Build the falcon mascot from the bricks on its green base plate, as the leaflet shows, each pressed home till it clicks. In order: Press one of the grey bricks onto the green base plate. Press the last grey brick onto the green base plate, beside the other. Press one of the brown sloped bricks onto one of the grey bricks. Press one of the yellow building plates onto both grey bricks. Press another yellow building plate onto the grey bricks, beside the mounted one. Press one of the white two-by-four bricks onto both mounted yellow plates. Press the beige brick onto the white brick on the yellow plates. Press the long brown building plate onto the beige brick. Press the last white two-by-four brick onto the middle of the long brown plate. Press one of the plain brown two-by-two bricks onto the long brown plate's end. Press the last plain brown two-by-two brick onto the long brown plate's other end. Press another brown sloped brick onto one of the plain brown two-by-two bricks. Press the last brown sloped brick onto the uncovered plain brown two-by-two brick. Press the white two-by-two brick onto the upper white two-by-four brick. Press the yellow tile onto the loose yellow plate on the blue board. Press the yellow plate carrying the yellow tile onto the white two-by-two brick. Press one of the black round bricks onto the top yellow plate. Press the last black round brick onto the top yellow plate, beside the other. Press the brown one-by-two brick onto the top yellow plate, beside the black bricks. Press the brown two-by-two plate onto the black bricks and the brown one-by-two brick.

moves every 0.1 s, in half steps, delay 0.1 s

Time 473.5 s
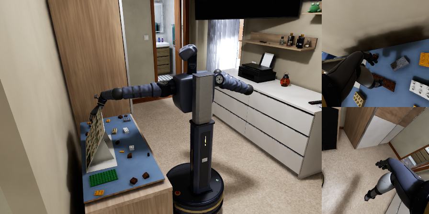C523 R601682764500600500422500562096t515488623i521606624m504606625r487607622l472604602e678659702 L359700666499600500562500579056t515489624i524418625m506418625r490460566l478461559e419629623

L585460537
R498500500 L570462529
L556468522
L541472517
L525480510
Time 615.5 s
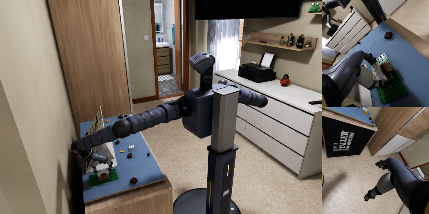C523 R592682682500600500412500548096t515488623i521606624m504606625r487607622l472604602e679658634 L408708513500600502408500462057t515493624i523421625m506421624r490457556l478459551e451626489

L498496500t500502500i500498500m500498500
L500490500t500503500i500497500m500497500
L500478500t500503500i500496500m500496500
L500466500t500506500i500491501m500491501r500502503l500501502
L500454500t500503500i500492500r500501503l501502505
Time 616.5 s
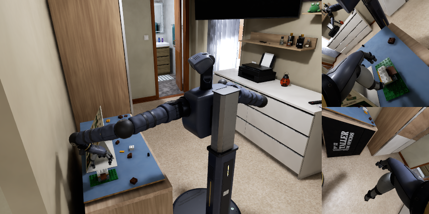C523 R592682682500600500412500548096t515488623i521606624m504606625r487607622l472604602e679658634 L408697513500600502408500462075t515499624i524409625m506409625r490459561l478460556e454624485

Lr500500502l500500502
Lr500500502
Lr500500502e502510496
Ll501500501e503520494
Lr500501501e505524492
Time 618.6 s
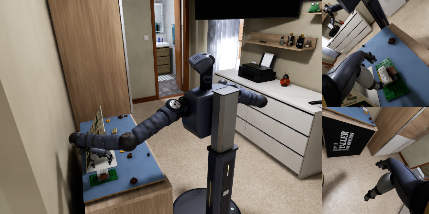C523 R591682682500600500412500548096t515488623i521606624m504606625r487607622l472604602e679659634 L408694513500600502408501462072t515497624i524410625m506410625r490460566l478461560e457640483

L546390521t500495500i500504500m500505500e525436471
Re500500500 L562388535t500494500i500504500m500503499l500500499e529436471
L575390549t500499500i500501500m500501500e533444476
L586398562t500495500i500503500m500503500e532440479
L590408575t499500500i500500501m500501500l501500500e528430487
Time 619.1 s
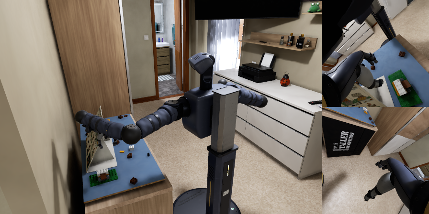C523 R592682682500600500412500548096t515488623i521606624m504606625r487607622l472604602e679658634 L422665520499600502408500462056t515489624i524418625m506417625r490460566l478461559e464625476

L590420591e512442499
L587428602t500502500i500499500e491470511
L578440611
L569448620
L556460631
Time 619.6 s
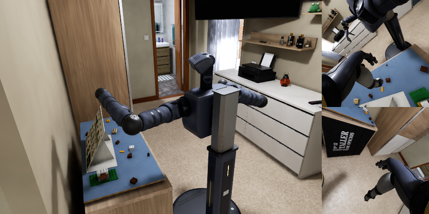C523 R592682682500600500412500548096t515488623i521606624m504606625r487607622l472604602e679659634 L445644545499600501408499462056t515489624i524418625m506418625r490460566l479461559e464615477

L545470638
L528480644502486498500
L510490644502470498500
L493500638502454498500
L479508631502440498500
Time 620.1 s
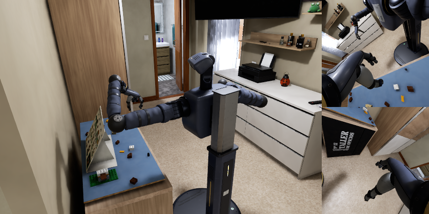C523 R592682683500600500412500548096t515488623i521606624m504606625r487607622l472604602e679659634 L454637581499600501412500453056t515489624i524418625m506418625r490460566l479461559e440626505

L466516621502430498500
L457522612502426498500
L446530601502424500500e490506537
L441536592502422500500e494506536
L436538583502420500500e494512534
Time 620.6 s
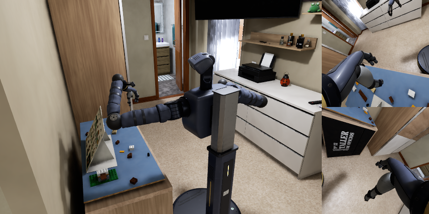C523 R592682682500600500412500548096t515488623i521606624m504606625r487607622l472604602e679659634 L445642612500600500456500410056t515489624i524418625m506418625r490460566l479461559e434633524

L433544575502420500500
L428550566502418502500
L427554562500418502500
L428560554500418502500
L426564548500418502500
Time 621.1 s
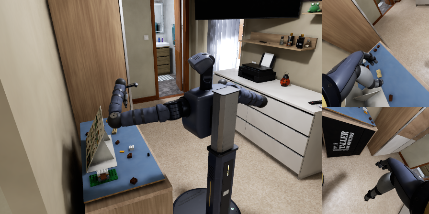C523 R592682682500600500412500548096t515488623i521606624m504606625r487607622l472604602e679659634 L427654632501600500528500404056t515489624i524418625m506418625r490460566l479461559e432637535

L427570544502418502500
L427578538500420502500
L430588532500422502500
L433594527500424502500e515528568
L441602520500428502500e519532566
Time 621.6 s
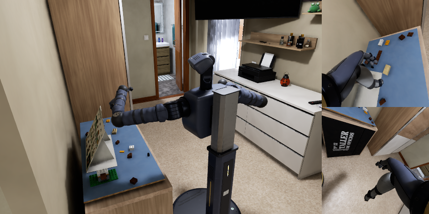C523 R592682682500600500412500548096t515488623i521606624m504606625r487607622l472604602e679659634 L408673643501600500585499448056t515489624i524418625m506418625r490460566l479461559e434644551

L450606515500434504500e523534567
L465606508498446504500
L477594504498458502500
L488578501500470502500
L494560499500482502500
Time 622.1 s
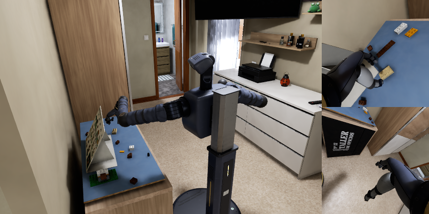C523 R592682683500600500412500548096t515488623i521606624m504606625r487607622l472604602e679659634 L397700647501600500600499500056t515489624i524418625m506418625r490460566l479461559e440653567

L498538500
hold
hold
hold
L500514500t500495500i500505500m500505500
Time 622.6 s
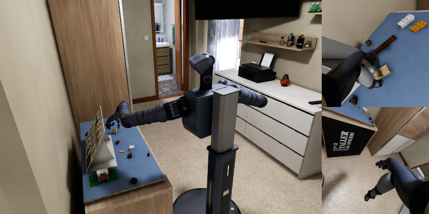C523 R592682682500600500412500548096t515488623i521606624m504606625r487607622l472604602e679659634 L396709647500600500600500508056t515489624i524418625m506418625r490460566l479461559e442657570

L500528502
L500532502t500495500i500505500
L500524500t500496500i500505500m500504500
L500516500t500496500i500505500m500504500
L500510500t500496500i500505500m500504500
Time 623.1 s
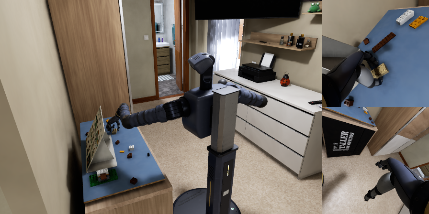C523 R592682683500600500412500548096t515488623i521606624m504606625r487607622l472604602e679659634 L396715647500600500600500508045t515483624i524424625m506423625r490460566l479461559e443659571

Lt500496500i500505500m500504500
Lt500496500i500505500m500504500
Lt500496500i500505500m500504500
Lt500496500i500505500m500504500
Lt500496500i500505500m500504500
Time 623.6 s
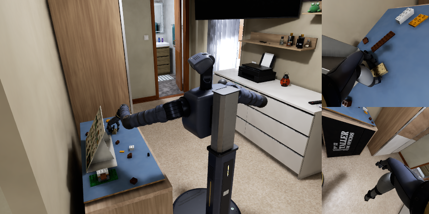C523 R592682682500600500412500548096t515488623i521606624m504606625r487607622l472604602e679659634 L396716647500600500600500508032t515478624i524432625m506430625r490460566l479461559e444659571

L500494500t500501500i500500499m500504500
L502466500i500499500m500504501
L502432500500502500500t501484496i499508498m500505498r500499499l500499499
L502398498500508500500t503468490i498516496m500511495r500500497l500500498e478458483
L505376494500510500500t504458482i497521492m499517491l501500497e474448479
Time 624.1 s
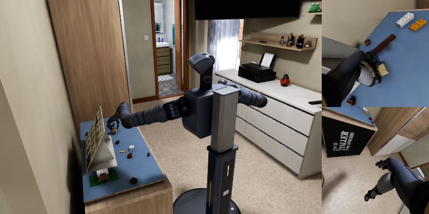C523 R592682682500600500412500548096t515488623i521606624m504606625r487607622l472604602e679659634 L396709647500600500600500507028t515477624i524434625m506434626r490460566l479461559e442657570

L511364491500512500500t504460483i497521492r500500497l501500497e476446477
L518362486500516500500i497522492m499518492r500500497e478448477
L520360480500518498500r500500497l500500498e481448476
L525362473500518498500t505461483r500500497l500500498e483446476
L530364463500518500500
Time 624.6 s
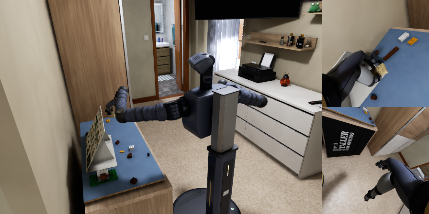C523 R592682682500600500412500548096t515488623i521606624m504606625r487607622l472604602e679659634 L400673644500600500600500494025t515474624i524435625m505434625r490460561l479461555e436643564

L533370453498520500500r500499497l500499498
L537378440498520498500
Re500500500 L540384430500522498500e489454451
Re500500500 L542392416500522500500r499499499l500499499e490442428
L541402404498524500500e495446421
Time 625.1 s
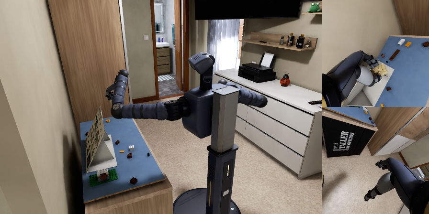C523 R592682683500600500412500548096t515488623i521606624m504606625r487607622l472604602e679659634 L409639630500600500597501476025t515474624i524435625m505434625r491459558l479460552e432631553

L538416392498524498500e499464415
L535430381500524498500r500499499l500499499
L530446373500524498500
L527462366498524498500
L522474362498524498500
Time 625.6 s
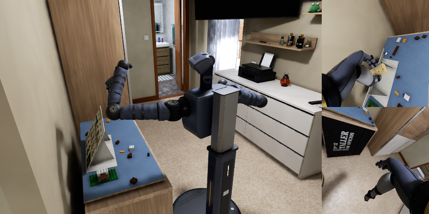C523 R592682683500600500412500548096t515488623i521606624m504606625r487607622l472604602e679659634 L419618601499600501589501455025t515474624i524435625m505434625r490458556l478458551e433622528

L514486359500526498500
L506502358500526498500
L500518359498524498500
Re500498500 L495534363498524498500e606522365
Re500498500 L489548368500524498500e611534388
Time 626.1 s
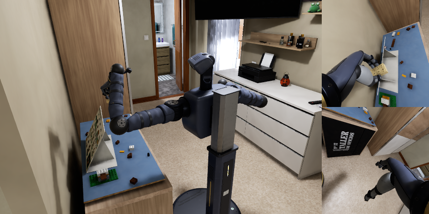C523 R592682682500600500412500548096t515488623i521606624m504606625r487607622l472604602e679659634 L422617563500600500577500436025t515474624i524435625m505434625r490458556l478458551e449625491

L482564377502524500500e606542413
L477578385500522500500e598544434
L471592396500522500500e582548455
L470604410500520500500e566548471
L470614426498520500500
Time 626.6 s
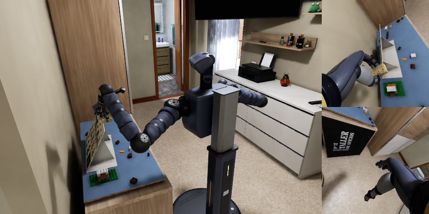C523 R592682682500600500412500548096t515488623i521606624m504606625r487607622l472604602e679658634 L417635531500600500561500421025t515474624i524435625m505434625r490458556l478458551e476636469

L470622440498520502500
L473632453500518502500e535544496
L476634463500516502500e526546501
L481632474500514500500e518540504
L488626485500512500500e513534506
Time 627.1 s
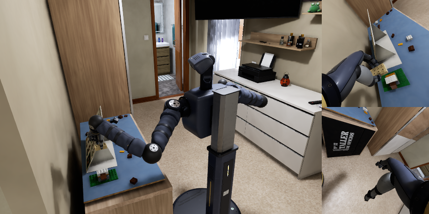C523 R592682682500600500412500548096t515488623i521606624m504606625r487607622l472604602e679659634 L410669515500600500547500412025t515474624i524435625m505434625r490458556l478458551e487648466

L493610491500510502500e509536509
L496592496498508502500
L498570498
L500552500500502500500
L500528500i497523491r500499499
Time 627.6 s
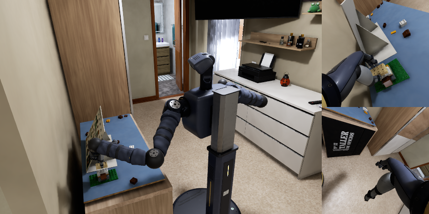C523 R592682682500600500412500548096t515488623i521606624m504606625r487607622l472604602e679659634 L408697513500600500539500408025t515474624i524435625m505434625r490458556l478458551e489656468

hold
hold
hold
hold
L498502500502496498500
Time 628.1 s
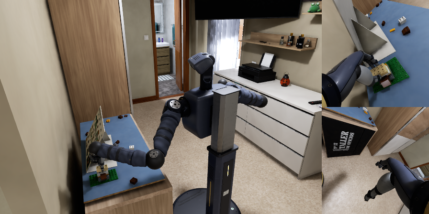C523 R592682682500600500412500548096t515488623i521606624m504606625r487607622l472604602e679659634 L408701513500600500539500408025t515475624i525435625m505434625r490457556l478458551e489657468

L496504500503494494500
L496504500502494496500
L498504502
L500506500
L500506500
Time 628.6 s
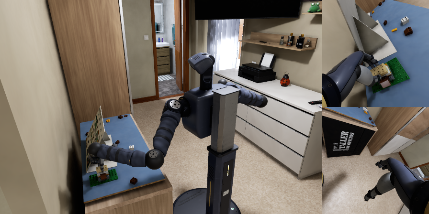C523 R592682682500600500412500548096t515488623i521606624m504606625r487607622l472604602e679659634 L407702513502600502542501409025t515475624i525435625m505434625r490457555l478458551e489657469

L500512500
L500518500
L502526500
L500532500
L500532498i496521493
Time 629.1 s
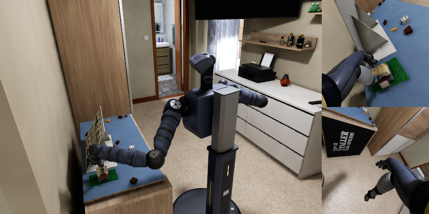C523 R592682682499600500412499548096t515488623i521606624m504606625r487607622l472604602e679659634 L407703513501600502542501409025t514475624i524436625m505435624r490457555l478458551e489658469

hold
L500520498
L500512498
L500506498
L500504498
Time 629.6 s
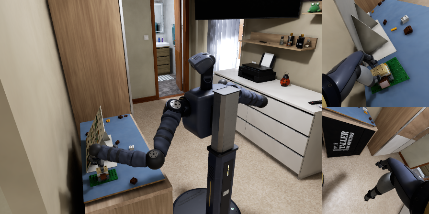C523 R592682682499600500412500548096t515488623i521606624m504606625r487607622l472604602e679659634 L407703513502600502542501409025t514475624i523436625m505435624r490457555l478458551e489658469

L500502498
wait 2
Lt503478494i499511497m500509497
L500500500t499500500i500501500m500501500
L500496500t500501500i500499500m500499500
L500492500t500502500i500497500m500497500e498502502
L500482500t500502500i500496500m500496500e498502502
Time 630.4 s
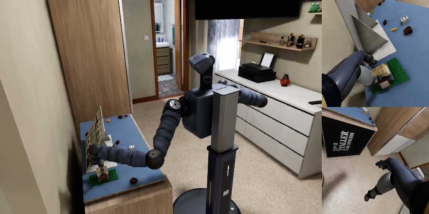C523 R592682682500600500412500548096t515488623i521606624m504606625r487607622l472604602e679659634 L407703513503600502542501409029t513478625i523435626m505433625r490457555l478458551e489658469

L500470500t501506500i500491500m500492500r500501502l500501501
L500464500t501505500r500502506l501503503
L500466500t501503500m501496500r500501504l500501504
L500480500t501500500r500503504l500501503
Lr500501505l500499504
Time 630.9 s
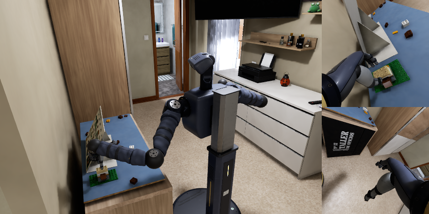C523 R592682682500600500412500548096t515488623i521606624m504606625r487607622l472604602e679659634 L407696513502600502542501409043t514483624i523425626m505425625r490459560l478460554e489656468

Ll501501504
L500500500t500499500r500499503l501501504
Lr500500501l500500501
Lt500503501i499496501m500504498
Lt500512501i497486501m499517488
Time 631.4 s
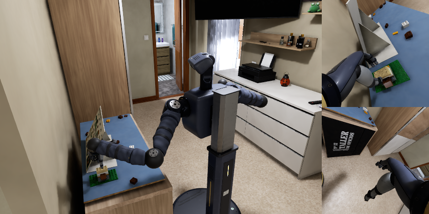C523 R592682682500600500412500548096t515488623i521606624m504606625r487607622l472604602e679659634 L407695513502600502542501409042t515482624i523424626m506425625r490460565l478461559e488656468

Lt500522500i495477500m499530468
Lt500525498i494477498m500525459r500500501l501501501
Lt501518497i495485496m501513468
Lm501502482
Lt500503499m501500492
